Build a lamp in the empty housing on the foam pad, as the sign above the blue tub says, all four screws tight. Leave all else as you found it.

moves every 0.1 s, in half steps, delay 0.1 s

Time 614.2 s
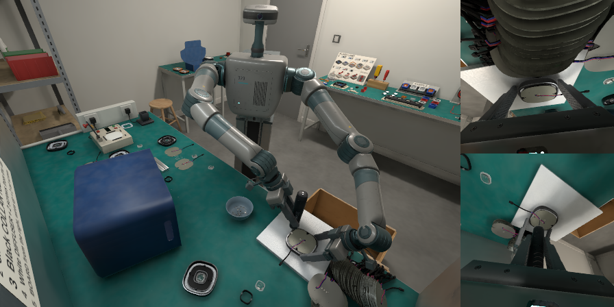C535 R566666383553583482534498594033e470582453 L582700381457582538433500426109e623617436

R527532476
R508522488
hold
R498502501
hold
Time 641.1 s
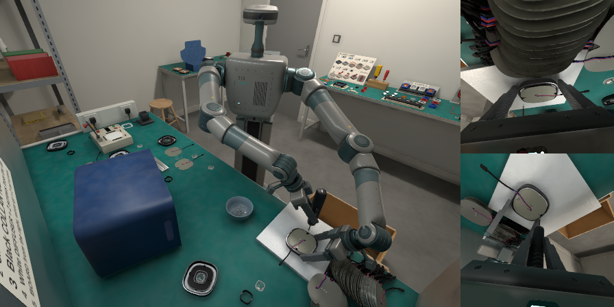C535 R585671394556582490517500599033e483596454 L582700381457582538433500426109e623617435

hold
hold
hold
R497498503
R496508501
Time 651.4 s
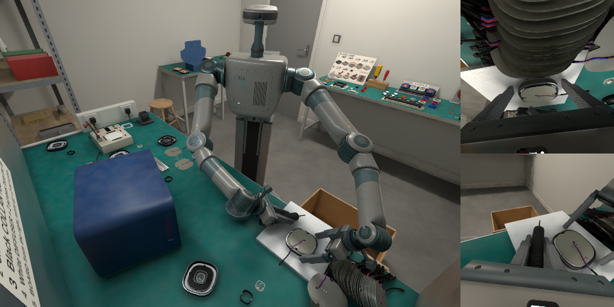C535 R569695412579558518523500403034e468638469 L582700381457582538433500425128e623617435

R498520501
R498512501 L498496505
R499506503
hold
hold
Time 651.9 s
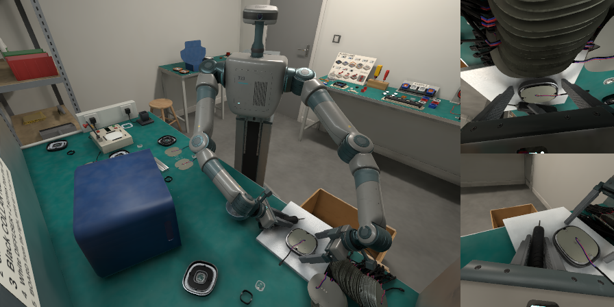C535 R569699411579559518522500403034e471639469 L582700381457582538433500425128e623617435

hold
hold
hold
L496496506
hold
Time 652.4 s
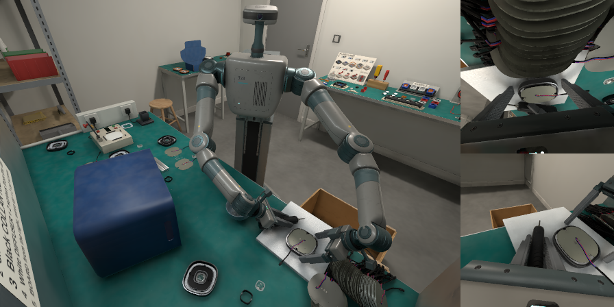C535 R569699411579558518522500403033e471639469 L582700381457582538433500425128e623617435

hold
hold
R497498503500500500517 L500494504
L500480504
L500460504
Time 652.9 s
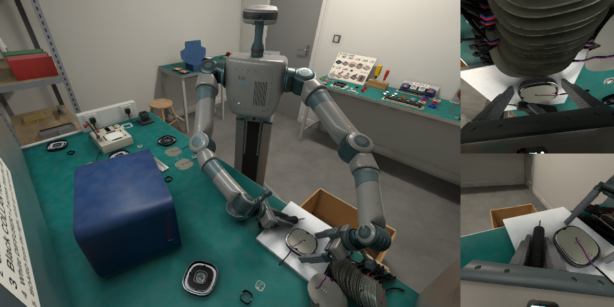C535 R569699411579558518522500403049e471639469 L582700381457582538433500425128e623617436

L501432502
R496496501 L504410500
R485488500 L512392493
R470474495 L519382488
R454450493 L524376480e500436485
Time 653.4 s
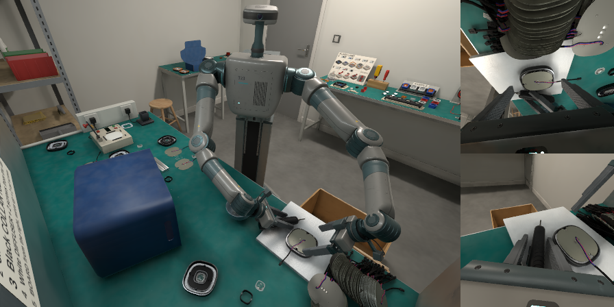C535 R568699411579559518522500403050e470639469 L583685380457582538433499425128e630611436

R447428491 L524382480
R457408494 L518414486
R475394497
R492384501
R497388503
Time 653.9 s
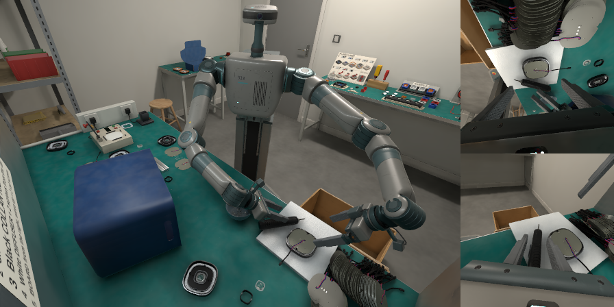C535 R560683409579559518522500402050e459634467 L587667376457582538433500425128e632601434

R498416505
hold
hold
R499492503
hold
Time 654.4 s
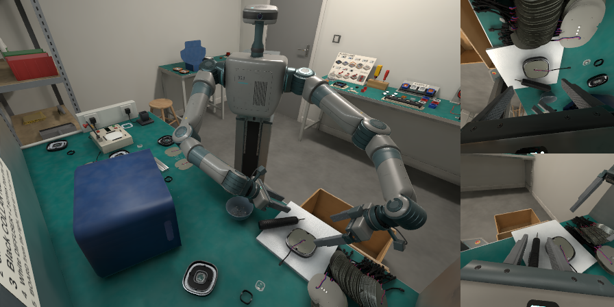C535 R560671410579559518522500403050e454627465 L587667376457582538433500425128e632600434

L500496504
hold
hold
hold
hold
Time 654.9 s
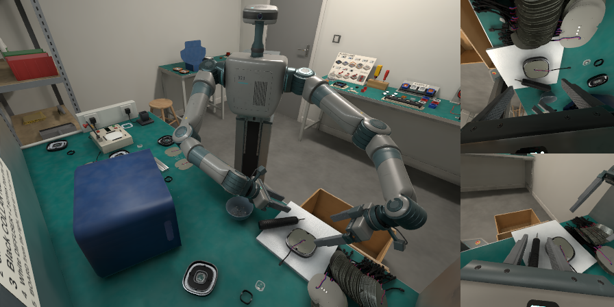C535 R560670409579559518523500403050e454627465 L587667376457582538433500425128e632600434

hold
hold
hold
hold
hold
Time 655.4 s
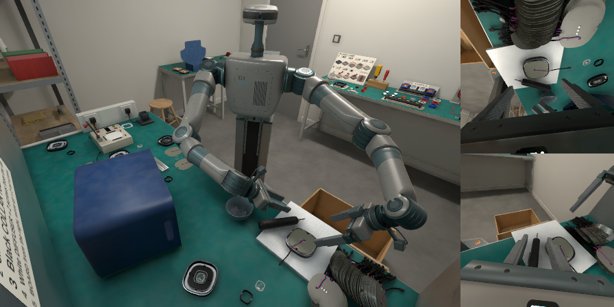C535 R560670409579558518523500403050e454627465 L587667376457582538433500425128e632600434

done
